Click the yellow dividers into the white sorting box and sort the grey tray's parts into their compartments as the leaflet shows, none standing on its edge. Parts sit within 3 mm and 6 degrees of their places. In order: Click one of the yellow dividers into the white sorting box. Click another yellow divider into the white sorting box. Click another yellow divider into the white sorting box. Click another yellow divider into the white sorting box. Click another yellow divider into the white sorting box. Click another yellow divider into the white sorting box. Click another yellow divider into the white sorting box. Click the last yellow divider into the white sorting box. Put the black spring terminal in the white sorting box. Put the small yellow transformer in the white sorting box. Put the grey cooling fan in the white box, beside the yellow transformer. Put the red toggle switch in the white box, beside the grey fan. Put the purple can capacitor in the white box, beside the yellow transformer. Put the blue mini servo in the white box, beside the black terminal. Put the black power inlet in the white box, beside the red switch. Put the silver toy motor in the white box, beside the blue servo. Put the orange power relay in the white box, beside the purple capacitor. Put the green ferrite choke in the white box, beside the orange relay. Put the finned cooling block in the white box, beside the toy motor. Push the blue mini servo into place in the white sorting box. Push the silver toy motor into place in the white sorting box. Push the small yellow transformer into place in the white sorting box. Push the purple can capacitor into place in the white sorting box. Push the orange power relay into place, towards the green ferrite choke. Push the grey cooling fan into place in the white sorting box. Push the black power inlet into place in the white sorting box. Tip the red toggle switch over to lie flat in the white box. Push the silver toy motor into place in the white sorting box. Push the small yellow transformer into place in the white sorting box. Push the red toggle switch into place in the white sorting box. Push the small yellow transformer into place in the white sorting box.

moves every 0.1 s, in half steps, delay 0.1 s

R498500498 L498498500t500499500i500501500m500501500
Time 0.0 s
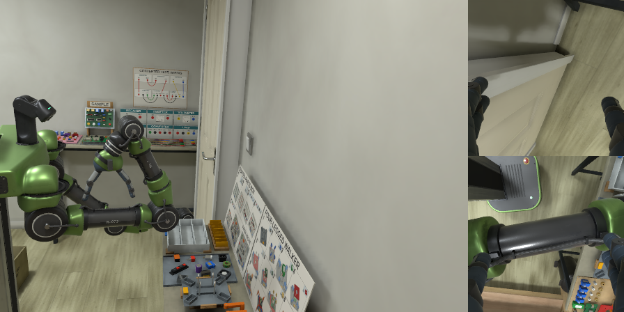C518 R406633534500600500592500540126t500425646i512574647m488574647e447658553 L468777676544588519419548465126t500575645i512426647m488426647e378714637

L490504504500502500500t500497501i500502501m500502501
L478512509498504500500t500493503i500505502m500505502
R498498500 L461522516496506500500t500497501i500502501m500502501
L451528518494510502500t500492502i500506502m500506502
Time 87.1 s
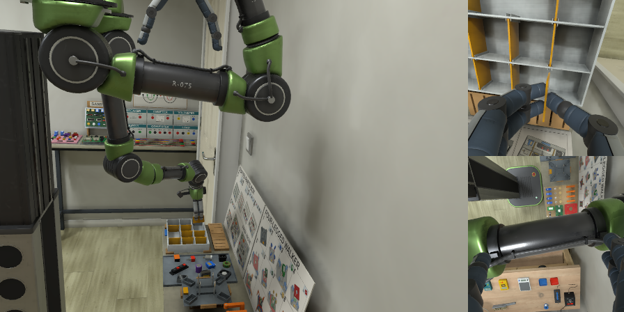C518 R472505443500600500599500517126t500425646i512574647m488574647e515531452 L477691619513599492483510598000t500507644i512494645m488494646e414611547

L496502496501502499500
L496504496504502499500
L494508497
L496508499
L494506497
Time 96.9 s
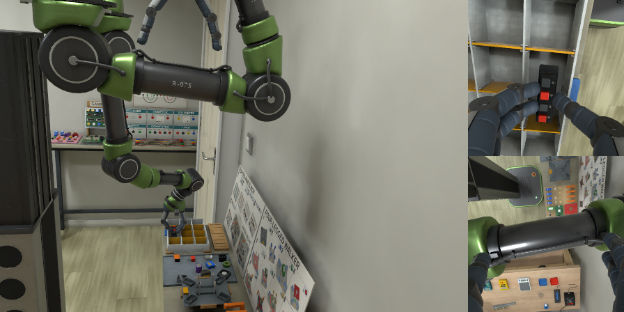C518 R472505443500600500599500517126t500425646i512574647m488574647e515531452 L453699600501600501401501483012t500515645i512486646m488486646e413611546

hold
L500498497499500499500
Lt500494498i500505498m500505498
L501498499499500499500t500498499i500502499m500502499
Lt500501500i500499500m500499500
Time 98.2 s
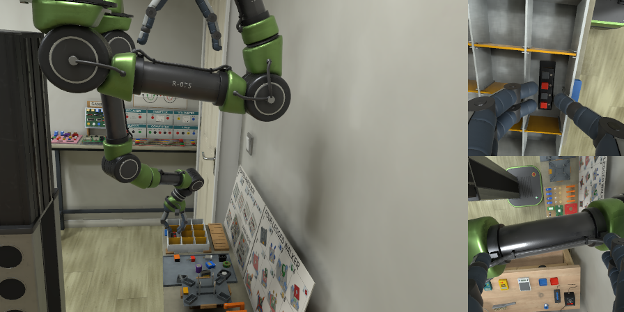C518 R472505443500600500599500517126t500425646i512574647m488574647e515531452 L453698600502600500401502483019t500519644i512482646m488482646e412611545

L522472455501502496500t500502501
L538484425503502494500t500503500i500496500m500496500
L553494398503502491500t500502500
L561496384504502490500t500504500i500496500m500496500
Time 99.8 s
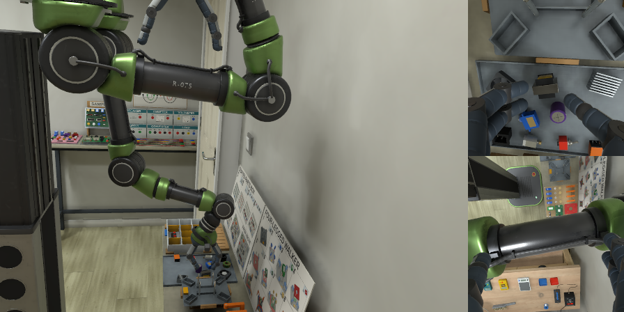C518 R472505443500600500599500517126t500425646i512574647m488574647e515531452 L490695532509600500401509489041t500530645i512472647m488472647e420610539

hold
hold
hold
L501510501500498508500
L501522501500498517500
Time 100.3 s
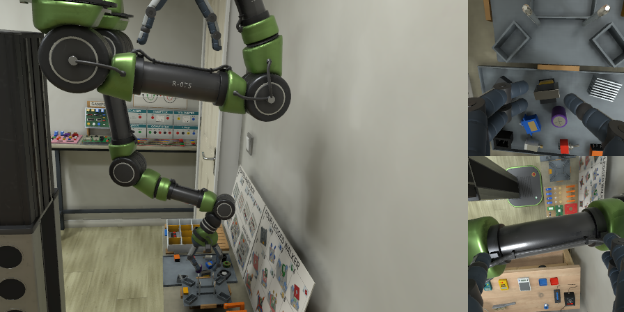C518 R472505443500600500599500517126t500425646i512574647m488574647e515531452 L490695532509600499401509489041t500530645i512472647m488472647e422610539

L504532501502498516500
L501534501501500510500
L499524501
hold
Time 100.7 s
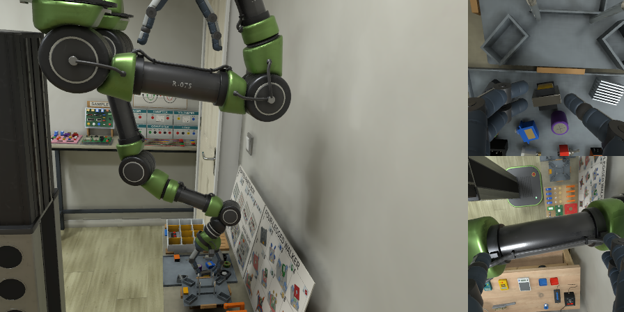C518 R472506443500600500599500517126t500425646i512574647m488574647e515531452 L491701532500600500401500488041t500530645i512472647m488472647e430609538

hold
Lt500496500i500504500m500504500
Li500505500m500505500
Lt500496500i500505500m500505500
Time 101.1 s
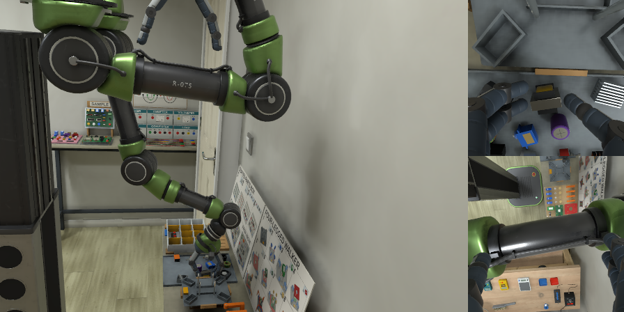C518 R471505443500600500599500517126t500425646i512574647m488574647e515531452 L491701532500600500401500489038t500528645i512473647m488473647e430609538

Lt500496500i500505500m500505500
Lt500496500i500505500m500505500
Lt500501500i500505500m500502500
Li500505500m500500499
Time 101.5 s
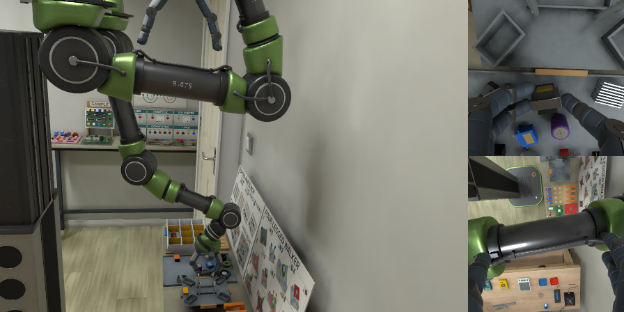C518 R472505443500600500599500517126t500425646i512574647m488574647e515531452 L491701532500600500401500489030t500525646i512479647m488477647e430609538

L499500499i500505500
Lt500499500i500501500m500501500
Lt500495499i500502499m500504500
hold
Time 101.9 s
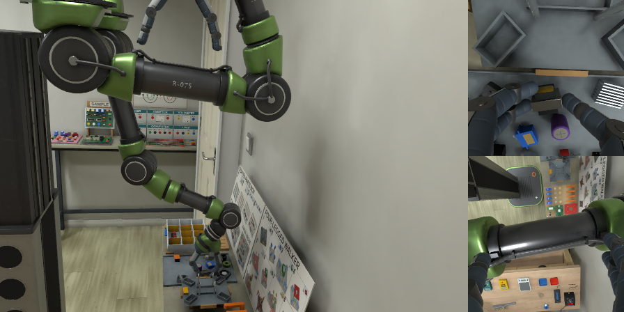C518 R472505443500600500599500517126t500425646i512574647m488574647e515531452 L491702532500600500401500489029t500526645i512482647m488477646e430609538

Lt500495499i500503499m500505499
Lt500495499i500503499
Lm500506499
Lt500494498i500503499m500507498
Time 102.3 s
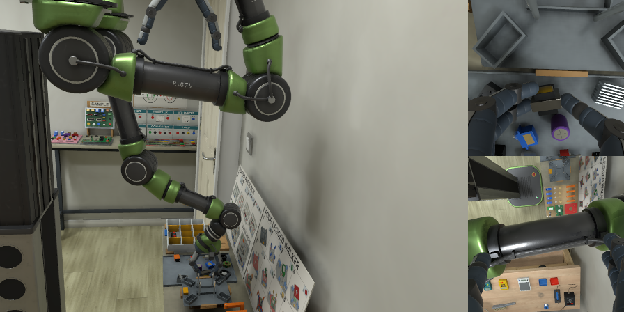C518 R472505443500600500599500517126t500425646i512574647m488574647e515531452 L491701532500600500401500489027t500525645i512484646m488478647e430609538

hold
Lt500494498
Lm500508498
L497496500t500494499
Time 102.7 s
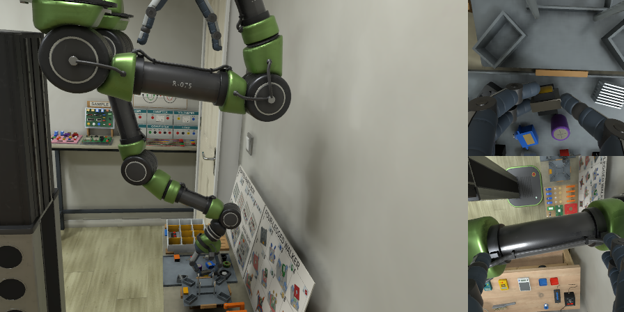C518 R472505443500600500599500517126t500425646i512574647m488574647e515531452 L491702532500600500401500489026t500524645i512485646m488478647e430609538

L497480500500500492500
L496462504497498483500
L487446521496486476500t500493498m500509497
L478442545494472475500i500503499
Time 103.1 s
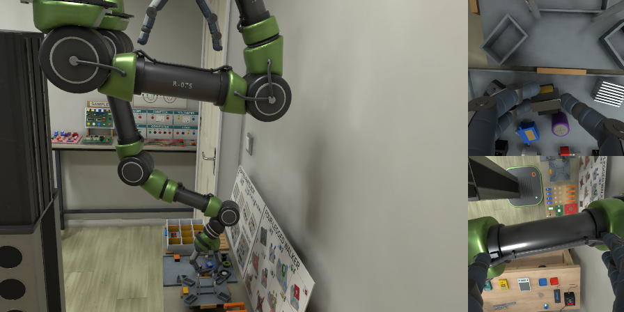C518 R472506443500600500599500517126t500425646i512574647m488574647e515531452 L491697532506600499401506488026t500524645i512485646m488478647e421610539

L467456579493450482500t500492498m500510497
L458476608493432493500
L453494625492420500500
L451500629492416506500
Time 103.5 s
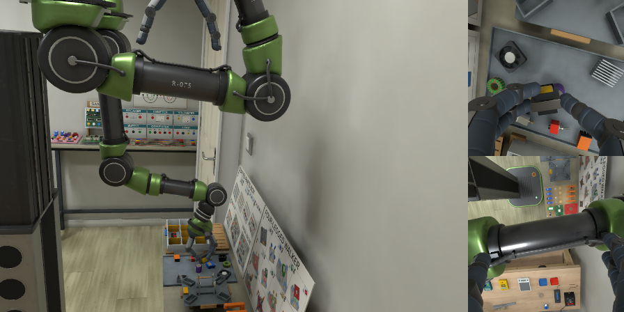C518 R471505443500600500599500517126t500425646i512574647m488574647e515531452 L485690548516599499411514456025t500524645i512485646m488478647e409611540

L453500630492416509500
L453498630493416513500
L451500629494416514500
L453500625496418516500
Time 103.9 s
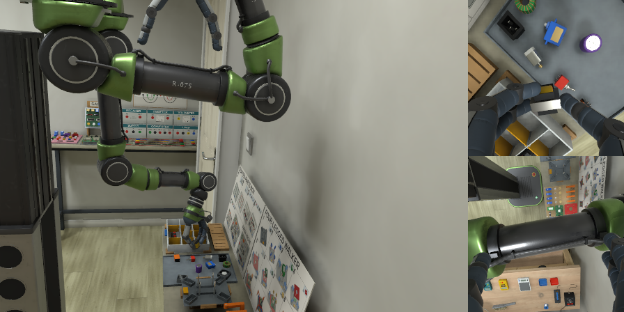C518 R472505443500600500599500517126t500425646i512574647m488574647e515531452 L478691568512599500440507420025t500524645i512486646m488478647e409611541

L457500612496426516500
L465502595497438514500
L475510568499456510500
L485520541499472507500
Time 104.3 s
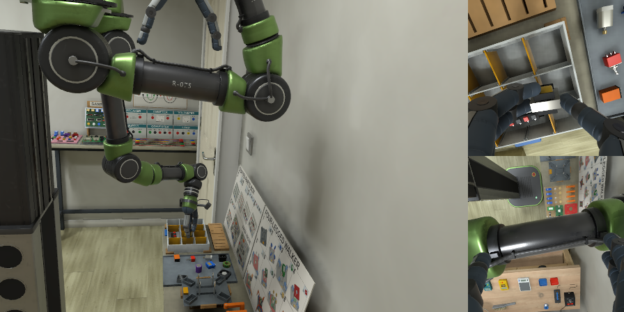C518 R472505443500600500599500517126t500425646i512574647m488574647e515531452 L469691591502600500487500401025t500524645i512486646m488478647e414611548

L492526520i500501500m500511497
L494528506
L497520500
hold
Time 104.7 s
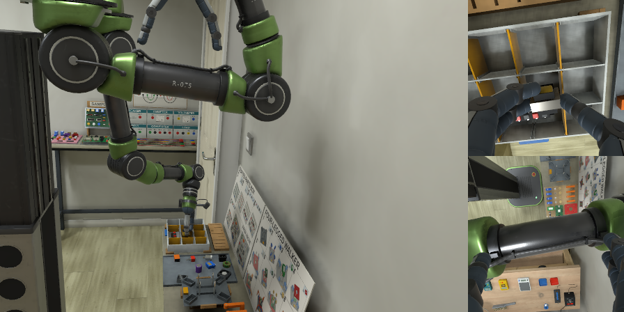C518 R472505443500600500599500517126t500425646i512574647m488574647e515531452 L468696595499600499495499400025t500524645i512485646m488478647e416610551

hold
hold
L501498499501498501500
Lt500494499i500501500m500508498
L501498499t500498499m500503499
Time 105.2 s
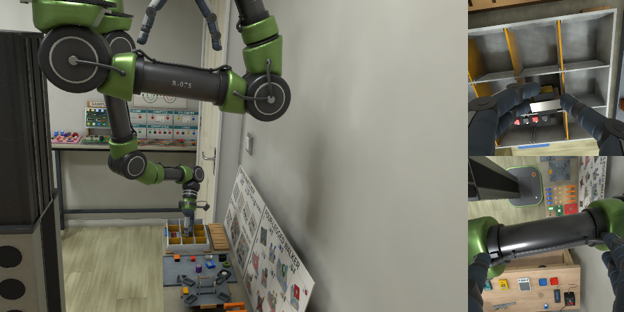C518 R472505443500600500599500517126t500425646i512574647m488574647e515531452 L468697595499600500496500400025t500524645i512485646m488478647e417610551

L500498497500498500500t500501500i500499500m500499500
Lt500502500i500498500m500498500
L499498499t500503500i500496500m500497500
Lt500503500i500495500m500497500
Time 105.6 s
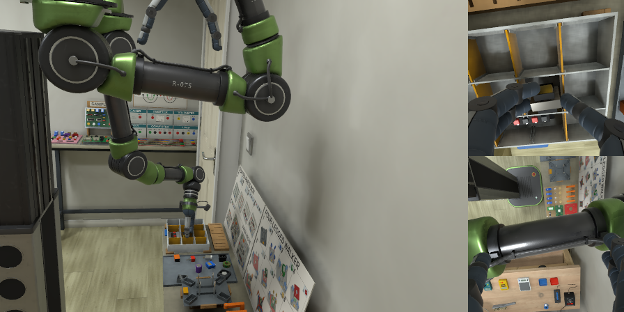C518 R472505443500600500599500517126t500425646i512574647m488574647e515531452 L468697595499600500497500400028t500525645i512484646m488476647e417610551

Lt500501500i500491500
hold
L500496497
L506488489500494500500t500501500i500497500
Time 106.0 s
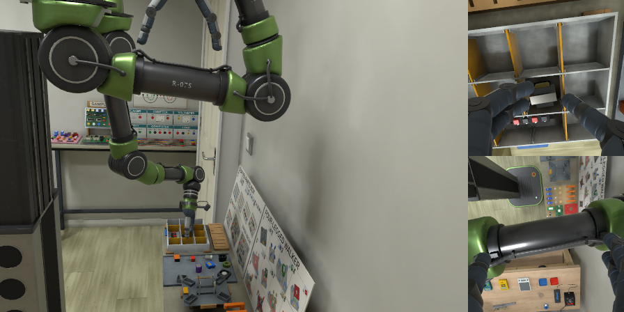C518 R472505443500600500599500517126t500425646i512574647m488574647e515531452 L468697595499600500497500400035t500527645i512476646m488473647e417610551

L515480473500486500500t500502500i500497500
L532484447501472499500
L549490422501458499500t500502500i500498500m500498499
L566498399501444499500
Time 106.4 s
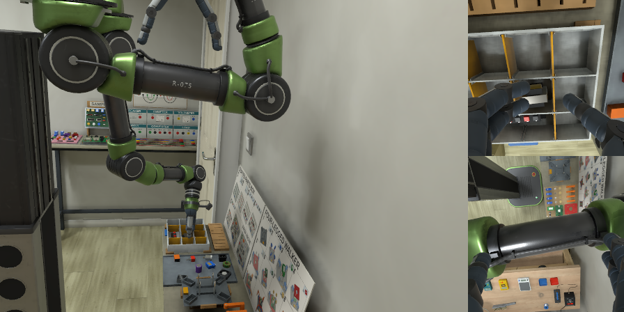C518 R472505443500600500599500517126t500425646i512574647m488574647e515531452 L472695589499600500508500400039t500529645i512473646m488473647e414611547

L576498386501436499500t500502500i500498500m500497499
L578500378500432497500m500498500
L580500376499430496500t500502500i500497500m500498500
L580500376499430496500
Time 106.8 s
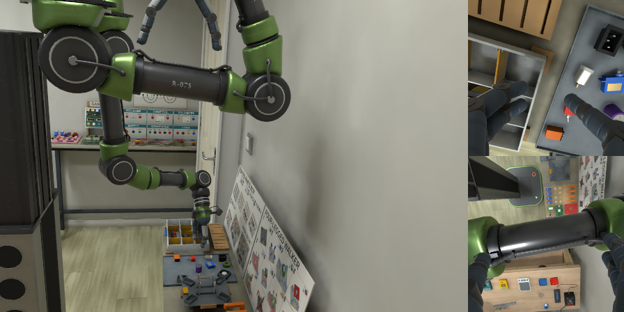C518 R472505443500600500599500517126t500425646i512574647m488574647e515531452 L486695569498600501546502411043t500531645i512471646m488470646e408611540

L580500379499432496500t500502500m500498500
L576498386499438496500
L566498399500444494500i500499500
L553498420500456494500
